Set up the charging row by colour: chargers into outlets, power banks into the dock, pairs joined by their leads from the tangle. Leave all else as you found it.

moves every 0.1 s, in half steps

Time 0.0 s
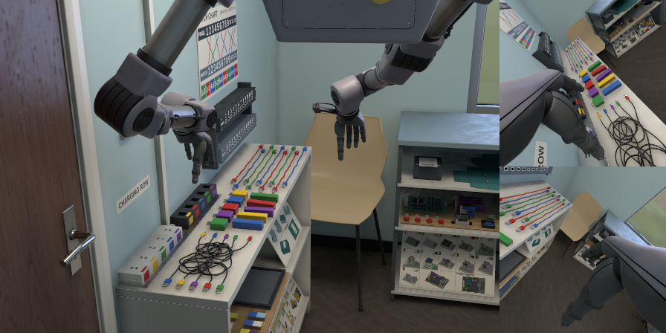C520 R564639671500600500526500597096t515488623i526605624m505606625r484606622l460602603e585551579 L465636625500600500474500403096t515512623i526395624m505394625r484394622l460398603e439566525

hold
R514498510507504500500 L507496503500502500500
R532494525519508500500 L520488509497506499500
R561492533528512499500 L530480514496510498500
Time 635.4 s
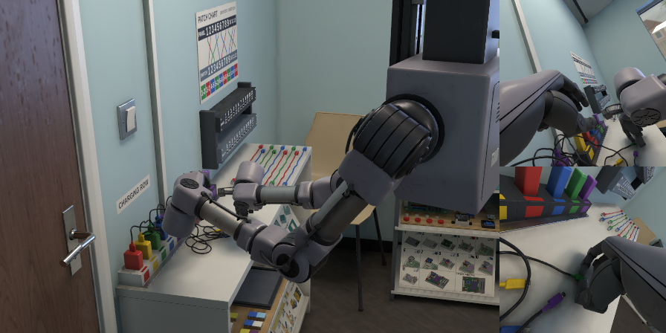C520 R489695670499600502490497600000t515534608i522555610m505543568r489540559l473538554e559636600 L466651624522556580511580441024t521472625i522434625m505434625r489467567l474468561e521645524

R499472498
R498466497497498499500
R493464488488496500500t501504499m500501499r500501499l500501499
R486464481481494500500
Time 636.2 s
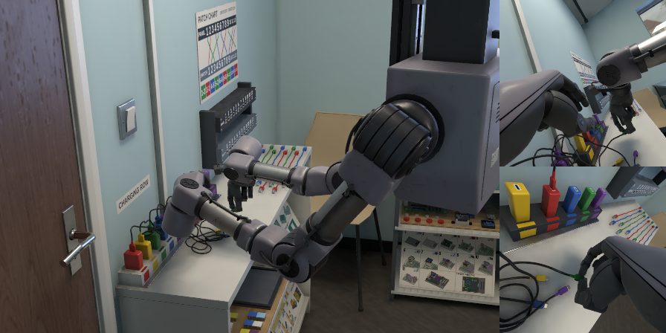C520 R484682662499598481480518596001t515534608i522555610m505544565r488542558l472540552e556633600 L466651624522556580511580441024t521472625i522434625m505434625r489467567l474468561e521645524

R489486483488494500500
hold
hold
hold
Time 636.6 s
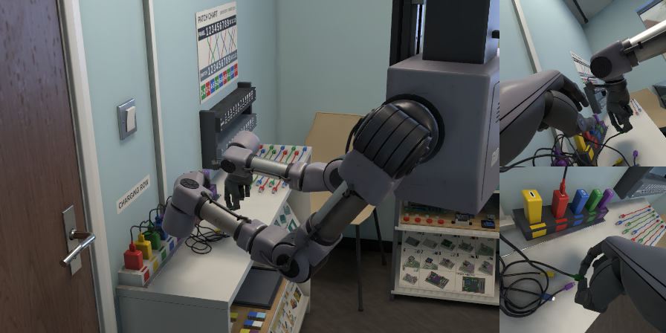C520 R483680659500597476478523595001t515534608i522555610m505544565r488542558l472540552e555632600 L466651624522556580511580441024t521472625i522434625m505434625r489467567l474468561e521645524

hold
hold
R501502502
hold
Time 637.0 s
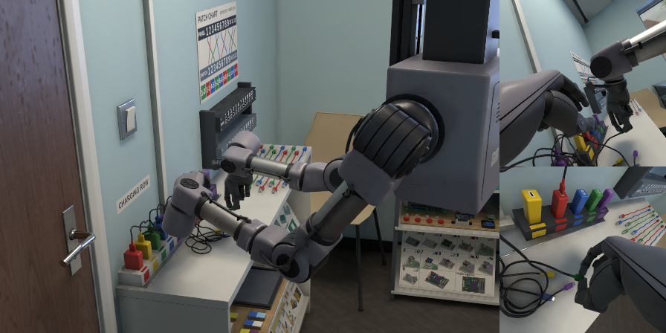C520 R483680660500597476478523595001t515534608i522555610m505544565r488542558l472540552e555632600 L466651624522556580511580441024t521472625i522434625m505434625r489467567l474468561e521645524

R501500502
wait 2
B500499500
B503490500
B507476501
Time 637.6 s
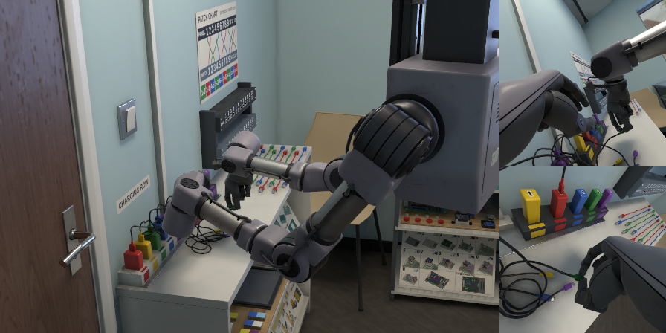C520 R483680660500597476478523595001t515534608i522555610m505544565r488542558l472540552e555632602 L466651624522557580511580440024t521472625i522434625m505434625r489467567l474468561e521645525

B512462502
B513457502
L500500504 B511462502
B507476501
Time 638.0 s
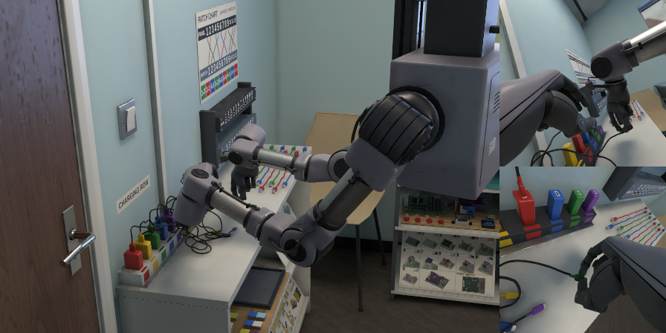C520 R488680678500597477478523595001t515534608i522555610m505544565r488542558l472540552e560632618 L471650642522556580511580441024t521472625i522434625m505434625r489467567l474468561e526645541

hold
hold
hold
hold
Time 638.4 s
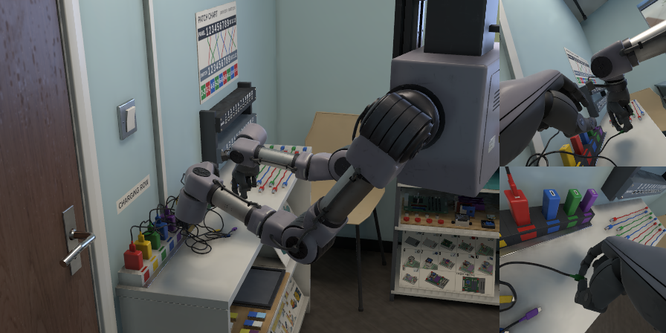C520 R488680678500597476477523595001t515534608i522555610m505544565r488542558l472540552e560632620 L471651642521557580511580441024t521472625i522434625m505434625r489467567l474468561e527645543

hold
hold
hold
hold
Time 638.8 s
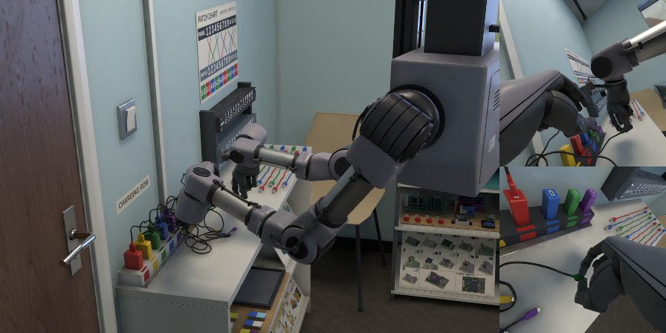C520 R488680678500597476477523595001t515534608i522555610m505544565r488542558l472540552e561632620 L471651643521556580511580441024t521472625i522434625m505434625r489467567l474468561e527645543

hold
R497494495496496500500 L501506509
R491488486492492503500 L503514519
R487480480489490502500 L504516526
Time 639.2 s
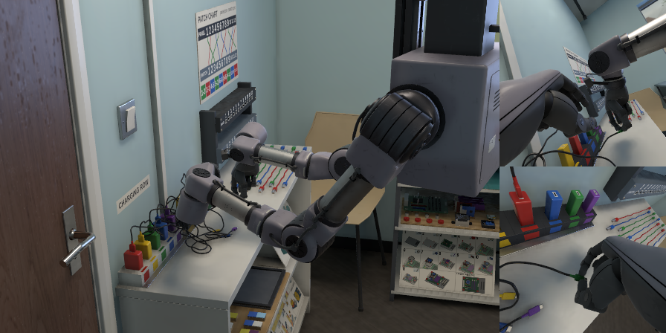C520 R488679678500597474476525594001t515534608i522555610m505544565r488542558l472540552e560631620 L472652644522556580511580441024t521472625i522434625m505434625r489467567l474468561e526644544

R484476475485486502500 L505518527
R479468466481480503500 L507520526
R476462458477476505500 L507520526
R477462460478476507500 L508516524
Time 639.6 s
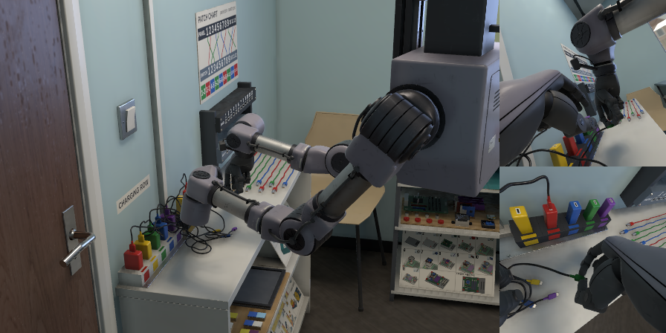C520 R483672670502592462462536585001t515534608i522555610m505544565r488542558l472540552e558628620 L473656650522556580511580441024t521472625i522434625m505434625r489467567l474468561e526642548

R480470465480480506500 L507514519
R487480480488488503500 L505510511
hold
L500500500
